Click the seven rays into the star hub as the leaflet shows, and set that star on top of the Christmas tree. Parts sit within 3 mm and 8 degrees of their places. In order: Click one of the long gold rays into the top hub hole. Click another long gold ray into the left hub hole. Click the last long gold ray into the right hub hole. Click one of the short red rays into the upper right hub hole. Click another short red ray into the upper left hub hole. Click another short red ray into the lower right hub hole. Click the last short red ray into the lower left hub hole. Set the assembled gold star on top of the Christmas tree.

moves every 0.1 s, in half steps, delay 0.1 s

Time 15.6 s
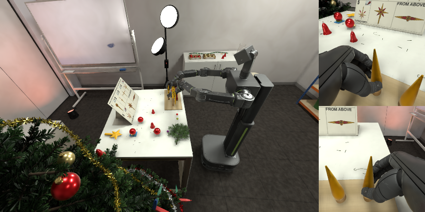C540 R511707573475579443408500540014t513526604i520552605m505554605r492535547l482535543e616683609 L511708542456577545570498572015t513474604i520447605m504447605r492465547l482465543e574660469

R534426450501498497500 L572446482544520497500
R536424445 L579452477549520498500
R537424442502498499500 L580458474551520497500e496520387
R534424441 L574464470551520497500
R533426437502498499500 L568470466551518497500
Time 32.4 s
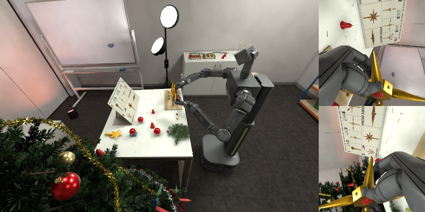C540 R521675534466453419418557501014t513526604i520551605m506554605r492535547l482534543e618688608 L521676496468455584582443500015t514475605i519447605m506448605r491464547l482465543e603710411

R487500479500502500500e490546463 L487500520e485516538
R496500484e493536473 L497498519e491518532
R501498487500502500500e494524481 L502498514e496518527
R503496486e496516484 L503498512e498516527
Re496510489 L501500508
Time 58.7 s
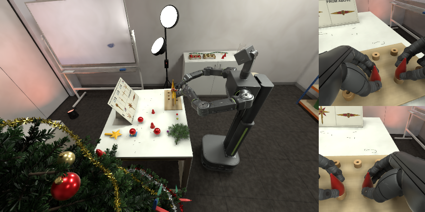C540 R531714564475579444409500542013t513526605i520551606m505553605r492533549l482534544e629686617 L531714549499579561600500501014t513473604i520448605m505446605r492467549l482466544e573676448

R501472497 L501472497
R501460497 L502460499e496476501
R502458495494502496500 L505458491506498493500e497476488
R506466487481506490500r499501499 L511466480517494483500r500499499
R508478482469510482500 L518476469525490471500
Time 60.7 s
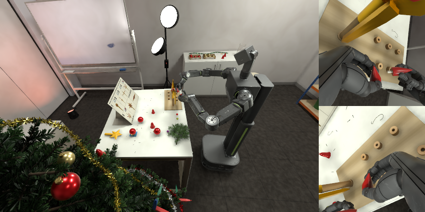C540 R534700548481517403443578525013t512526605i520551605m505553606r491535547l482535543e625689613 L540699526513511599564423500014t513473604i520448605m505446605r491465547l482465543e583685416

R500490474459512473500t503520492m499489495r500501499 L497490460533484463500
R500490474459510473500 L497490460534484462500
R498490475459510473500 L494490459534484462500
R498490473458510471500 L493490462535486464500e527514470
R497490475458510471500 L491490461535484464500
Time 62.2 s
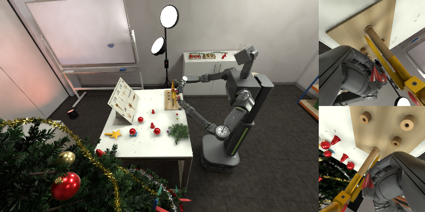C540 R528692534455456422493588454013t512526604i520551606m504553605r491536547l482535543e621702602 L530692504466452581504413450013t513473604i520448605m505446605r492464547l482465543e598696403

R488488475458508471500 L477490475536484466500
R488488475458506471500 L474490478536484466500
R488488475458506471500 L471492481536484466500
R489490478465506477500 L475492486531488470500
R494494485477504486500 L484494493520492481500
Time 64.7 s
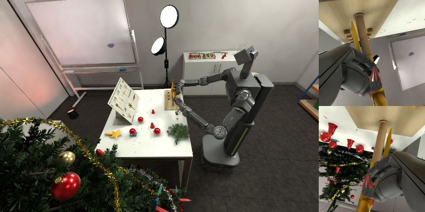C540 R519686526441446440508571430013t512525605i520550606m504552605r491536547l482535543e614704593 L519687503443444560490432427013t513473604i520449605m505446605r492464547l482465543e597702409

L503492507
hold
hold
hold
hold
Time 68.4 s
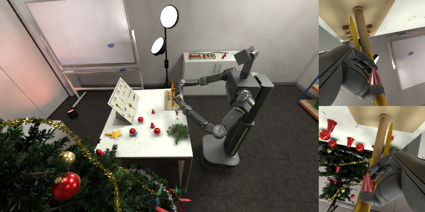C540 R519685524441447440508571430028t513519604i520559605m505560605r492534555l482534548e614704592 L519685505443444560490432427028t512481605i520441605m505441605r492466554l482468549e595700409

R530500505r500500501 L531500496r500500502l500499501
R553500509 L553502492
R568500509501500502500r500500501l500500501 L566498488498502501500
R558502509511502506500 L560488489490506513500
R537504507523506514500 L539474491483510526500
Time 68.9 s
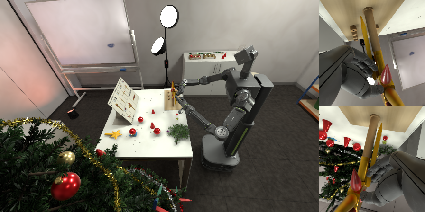C540 R529685525441447439506573431028t513519604i520559605m505560605r492534556l482533550e620705598 L528684503445444562491430429027t512481605i520441605m505442605r492466555l482467550e599698403

R519506505533508519500 L521464494478514537500
R509506505537510522500 L509460494474514543500
R508506503539512521500l501499500 L507460495475516545500
R510506503539512521500 L506458493473514545500
R512506502539512521500 L508458493473516545500
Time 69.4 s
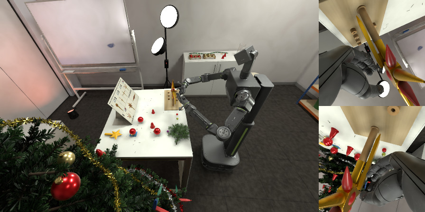C540 R530687526442455432492586450028t513519604i520559605m505560605r492533556l482533550e621699605 L530678502466443575505420440027t512481605i520441605m505442605r492466555l482467550e598696402

R511506500539512521500 L505458491473514545500
R511506500539512521500 L505458491475516545500
R510506498539512523500 L503458492475516545500
R512506497538512524500e502502499 L503458492475516545500
R512504497537514522500e507542480 L503458492475514545500
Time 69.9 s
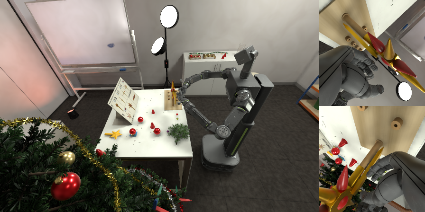C540 R532689525442465426476594475028t513519604i520559605m505560605r492533556l482533550e621692609 L532670501492450586525415453027t512481605i520441605m505442605r492466555l482467550e595692403

R513504499537516522500e510568466 L503458492475514545500
R511504500539516521500e510570460 L503458492475514545500e477468507
R510502503539518521500e506560461 L503458492475516545500
R511502500539518521500e506548465 L503458492475516545500
R511500500539516521500e502538467 L502460495475516545500
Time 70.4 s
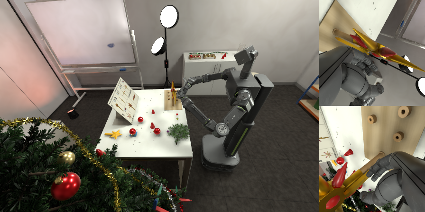C540 R534691525438478424461592506028t513519604i520559605m505560605r492533556l482533550e623704603 L533662499516468593548420464027t512481605i520441605m505442605r492466555l482467550e592686404

R513500499539516521500e500534468 L502460495475514545500
R513498499539516521500e498534464 L501462497475514545500
R512498497539516521500e500536461 L497462499475514545500
R511496500539516521500e500536457 L494464500476516546500
R512496497539516521500e500536457 L490466502476516546500
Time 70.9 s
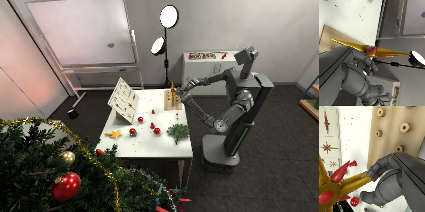C540 R535691525433490427451580534028t513519604i520559605m505560605r492533556l482533550e623710596 L532656499532491594568433470027t512481605i520441605m505442605r492466555l482467550e587680407

R513496499538516519500e502536456 L488468503476516546500
R512496497539516521500e503536454 L487468505475516545500
R513498499539516521500e506536455 L483470505475514545500
R513498499539514521500e507534454 L481472507475514545500
R511498500539514521500e510534455 L477476507475514545500
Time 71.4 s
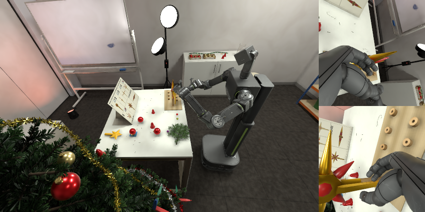C540 R537691525427498432446562556028t513519604i520559605m505560605r492533556l482533550e624717588 L529652499540515590582450472027t512481605i520441605m505442605r492466555l482467550e582673413

R511498500539514521500e513532456 L474480510475516545500
R511500500539514521500e515532457 L470486512475516545500
R511500500537514522500e518532458 L469488515475516545500e480454532
R509502501538514524500e520532459 L467488515476516546500e483452533
R509502501538514524500e526530462 L468488517476516546500
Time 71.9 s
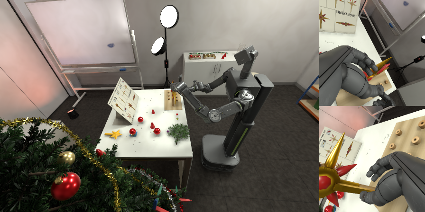C540 R538691525421505439445537575028t513519604i520559605m505560605r492533556l482533550e627724580 L523650501541542581591472468027t512480605i520441605m505442605r492466555l482467550e578665419

R509502501539512523500e527528465 L469488519475516545500
R509504501539512523500 L468490522475516545500
R507506501539512523500 L469492525475516545500
R508504503538512524500 L470494527476514542500
R505502502526508517500 L478494522482510531500
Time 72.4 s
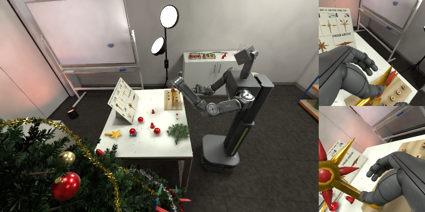C540 R539692525415508448448507585028t513519604i520559605m505560605r492533556l482533550e631727575 L516649505533566567592494460027t512480605i520441605m505442605r492466555l482467550e575658428

L490496513
hold
L503498501
hold
hold
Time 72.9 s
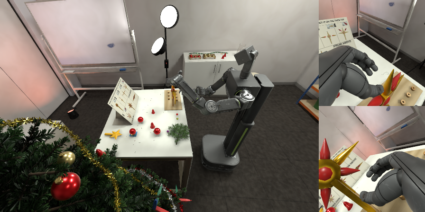C540 R539692525414508450449499586028t513519604i520559605m505560605r492533556l482533550e632728576 L514649506530571564591499459027t512481605i520441605m505442605r492466555l482467550e574657430

hold
hold
R503500503
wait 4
Rt500497501i500505501m500501500
Rt500489501i500514502m500509501r500498510l500499503
R503498501t500479500i499520501m499519501r499506531l500501522
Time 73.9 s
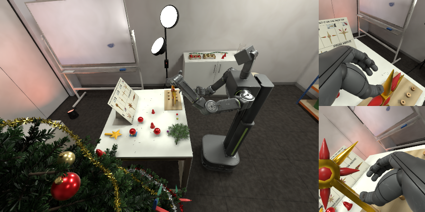C540 R539693526414508450449500586043t513512605i520569607m505565606r492531562l482531552e632728576 L514649506530571564591499459027t512481605i520441605m505442605r492466555l482467550e574657430

Rt500476498i498523498m498521501r496537545l497520539
Rt500481498m498520499r498558533l493550533
Ri499509498l492553513
Rr501521500l496534496
Rr500507499l501511495
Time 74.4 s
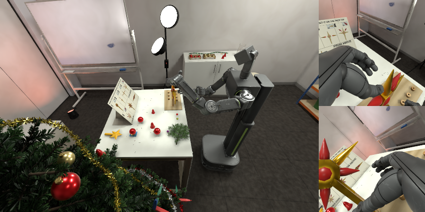C540 R539693526414508450449499586081t513489603i518589604m503589606r489587603l475584588e632728576 L514649506530571564591499459027t512481605i520441605m505442605r492466555l482467550e574657430

Rt500507501i500494501m500498499r500499499l502498501 L505502502
Rt500513501i500489501m500492499r500493499l501494503 L510512515499498503500
Rt500515501i500488501m500489500r500489500 L518526529
Rt500513500i500488500m500487500r500488500l500493503 L520532535499498503500
Rt500513500i500488500m500487500r500487500l500491502 L519534536
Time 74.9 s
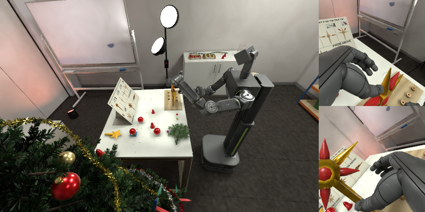C540 R539693526414508450449500586055t513507604i518573606m503575605r489575602l477577591e632728576 L516652510528572564591500460027t512481605i520441605m505442605r492466555l482467550e574659429

Rt500514500i500489500m500488500r500488500l500486501 L516530530
Rt500507500i500489500m500488500r500488500l500487500 L515526526
Rt500504500i500495500m500493500r500495500l500496500 L511518517
Rt500503500i500495500m500495500r500495500l500496500
Rt500501500i500498500m501500500
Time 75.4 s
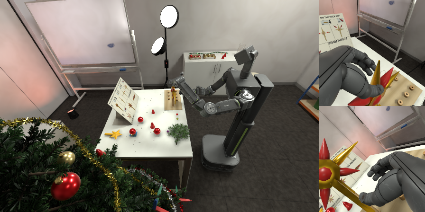C540 R539693526414508450449500586032t513517605i518562606m503562605r489563602l477564592e632728576 L518657514528572564591500460027t512481605i520441605m505442605r492466555l482467550e574662429

Rt500508499i500494499m500498500
Rt500501500i500499500m500499500
Rt500507498i500496499m500497499
Rt500498500i500502500m500499500 Lt500496500i500503500m500502501
Lt500494500i500505500m500504501
Lt500494500i500505500m500505500
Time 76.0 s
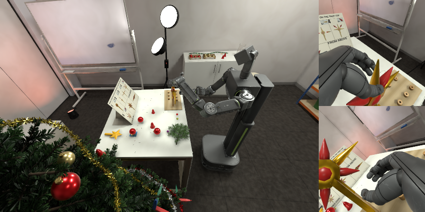C540 R539693526414508450449500586024t513522604i518558605m503560605r489560602l477561592e632728576 L518657514528572564591500460024t513479605i520443605m505442606r492466555l482467550e574662430

Lt500494500i500506500m500506500
Lt500494500i500506500m500506500
Lt500494500i500506500m500506500
Lt500499499i499506500m500500499
Lt500492498i499503499m500504498
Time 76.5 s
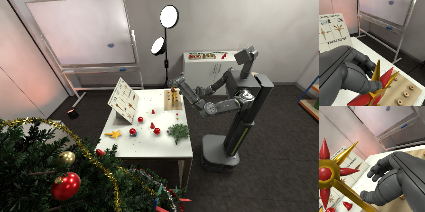C540 R539693526414508450449499586028t513520604i518559605m503560605r489560602l477561592e632728576 L518657514528572564591500460012t513474606i521451606m505448606r492466555l482467550e574662430

Lt501484495i498505498m500507497r500500498l500500499
Lt502479492i498507496m499510496l501500498
Lt502483494i499507497m499508496r500500497
Lm499509496l501500498
Lt502485495r500500498l500500498
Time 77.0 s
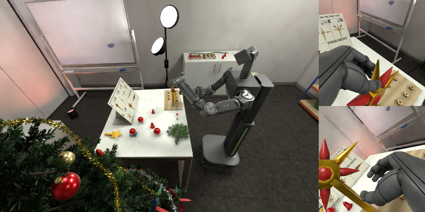C540 R539693526414508450449500586028t513520604i518559605m503560605r489560602l477561592e632728576 L518657514528572564591500460010t513472605i520451605m505449606r492466552l483467548e574662430

Lr500500498l500500498
hold
Lt501485495m500508497r500500498l500500498
hold
L503496501500496500500r500500498l500499498
L504490500500488500500
L504482500500476500500
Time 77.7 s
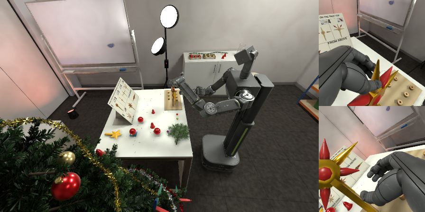C540 R539693526414508450449500586028t513520604i518559605m503560605r489560602l477561592e632728576 L518657514527572564592500460010t513472605i521451605m505448606r492466549l482466544e574662429

L504476499500468500500r500499499l500499499
L504472499501464497500
L501470497500462496500
L498470494501462493500t502483494i498508497m499509496r499499499
L493470492504462490500t502481493i498509497m499510496e501470502
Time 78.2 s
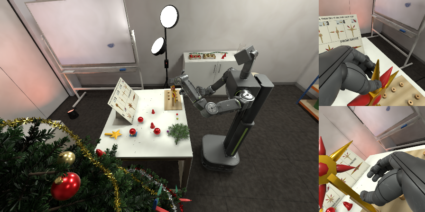C540 R539693526414508450449499586028t513520604i518559605m503560605r489560602l477561592e632728576 L517652514513571569599498484010t513472605i520451605m505448606r492465547l482465543e575658427

L487474490506462487500t502479491i498510496m499511495r500499499e501474504
L481482484510462481500t502479492r500499500e501480504
L477490479511464478500e501486504
L482496481509472484500
L491498489504484490500
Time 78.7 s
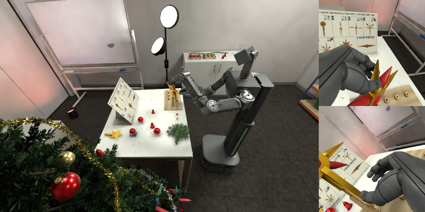C540 R539693526414508450449500586028t513520604i518559605m503560605r489560602l477561592e632728576 L513649511503566575599486508009t512471605i520451605m504449605r492464547l482465543e575654427

hold
L502498499
hold
hold
Rr500495500l500494500
Rr499492498l500493499
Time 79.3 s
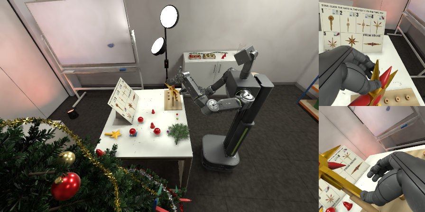C540 R539693526414508450449500586028t513520604i518559605m503560605r489560602l477561592e632728576 L512649510503566575598484511009t512471605i521451605m504449605r492464547l482465543e575654427

Rr499492498l500493499
Rr500492497l500493499
Rr501493497l500494499
Rr501493497l501495499
Rr501493496l501495499
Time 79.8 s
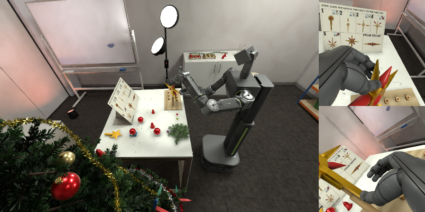C540 R539693526414508450449500586028t513519604i518559605m503560605r489547598l476550590e632728576 L512649510503566575598484510009t512471605i521451605m504449605r492464547l482465543e575654427

Rr501493496l502496499
Rr501494496l502496499
Rr501494497l502496499
Rr501495498
Rr501496498
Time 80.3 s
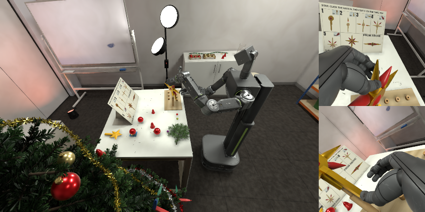C540 R539693526414508450449500586028t513519604i518559605m503560605r491537593l479543589e632728576 L512649510503566575598484510009t512471605i521451605m504449605r492464547l482465543e575654427

hold
hold
R473504487500496500500
R446510474499492498500r500499500e466482486
R433514469499490498500e458480480
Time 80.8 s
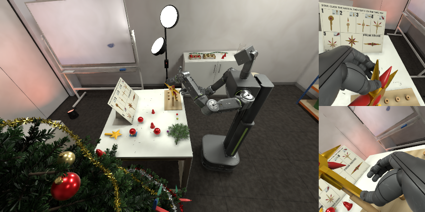C540 R536693524415508448448500586028t513519604i518559605m503560605r491534591l479542588e630727575 L512649510503566575598484510009t512471605i521451605m504449605r492464547l482465543e575654427

R440514468e461482479
R452510472
R465506477
R481504484500498500500
hold
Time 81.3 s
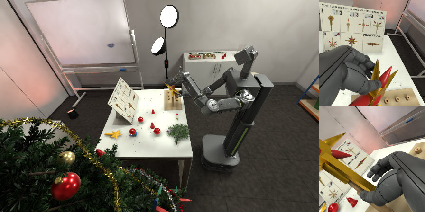C540 R526695519417508446445500584028t513519604i518559605m503560605r491534591l479542588e624725571 L512649510503566575598484510009t512471605i521451605m504449605r492464547l482465543e575654427

R499500496
hold
hold
R503498501
Rt501506500i500496500m500495500
Rt500508501i501496501m500495501 Lt501479492i497510496m501510496
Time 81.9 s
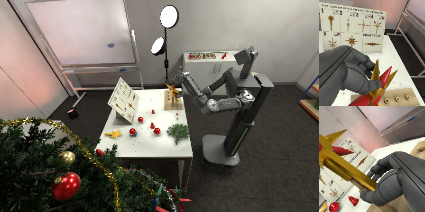C540 R526696518417508445445500583026t513520604i518559605m503559605r491534591l479542588e623724570 L512649510503566575598484510009t512471605i521451605m504449605r492464547l482465543e575654427

Rt500509500i501496500m500495500
Rt501510499i500496500m500494499
Rt501510499i500495500m500493499
Rt501509499i500495500m500493499
Rt501512498i500495500
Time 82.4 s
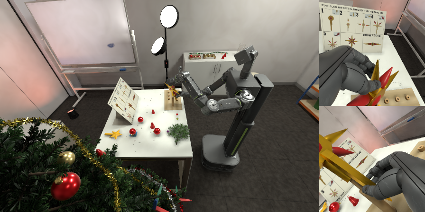C540 R526696518417508445445500583010t513530605i519553606m503553606r491534591l479542588e623724570 L512649510503566575598484510009t512471605i519451605m506449606r492464547l482465543e575654427

Rt501516496i499494499m500492497
Rt502520493i499493499
Rt502521491
Rt501520492i500493498
Rt501519492
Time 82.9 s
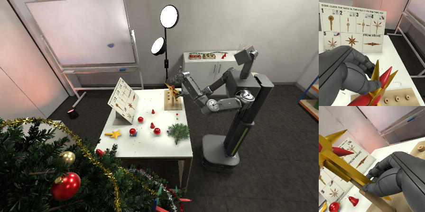C540 R526696518417508445445500583009t513532605i519554607m503554607r491534591l479542588e623724570 L512649510503566575598484511009t512472605i519451605m506449606r492464547l482465543e575654427

hold
hold
Lt501489496i499505498m499505498
Lt501500500i500501500m500501500
Lt500501500i500499500m500499500
Lt500501500i500498500m501498500
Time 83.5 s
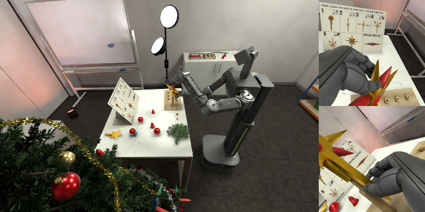C540 R526696518417508445445500583009t513533605i519554607m503554607r491534591l479542588e623724570 L512649510503566575598484511012t512473605i519450605m505448606r492464547l482465543e575654427

Lt500501500i500498500m500497500
Lt500502500i500497500m500497500
Lt500508500i500492500m500493500r500500501l500500502
Lr500502505l500501503
Lt500505500m500497500r500501504l500502505
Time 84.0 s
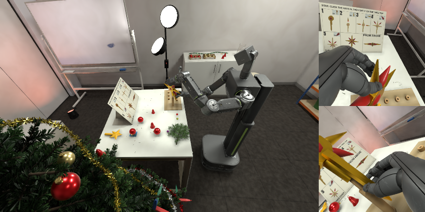C540 R526696518417508445445500583009t513533605i519554607m503554607r491534591l479542588e623725570 L512649510503566575598484510023t512478605i519444605m506442606r492464548l482465544e575654427

hold
Lt501500499i501500500m499500499r500500502l500500502
Ll501500501
Lr500500502l501500501
Lr500500502l500500501
Ll500500502
